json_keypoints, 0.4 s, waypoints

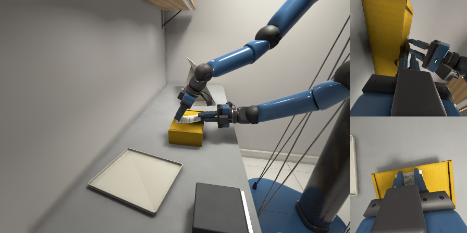R 648 52 85, 45 0 -89, -1 -100 0, 30. L 545 55 88, 99 0 -13, 13 0 99, 10. Base. Camera 537 754 423, 16 -89 -44, -98 -18 0
{"right": {"points": [593.3, 52.9, 191.5, 647.9, 77.5, 84.5, 647.5, 27.4, 84.5]}, "left": {"points": [426.0, 55.0, 102.8, 546.9, 55.3, 102.6, 543.2, 55.3, 72.8]}, "base": [0.0, 0.0, 0.000]}

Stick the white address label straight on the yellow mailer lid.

{"right": {"points": [592.8, 52.8, 189.3, 647.1, 77.5, 82.2, 646.8, 27.5, 82.2]}, "left": {"points": [383.5, 73.2, 109.1, 504.7, 73.5, 110.8, 500.4, 73.5, 77.0]}, "base": [-0.1, -0.2, 0.000]}
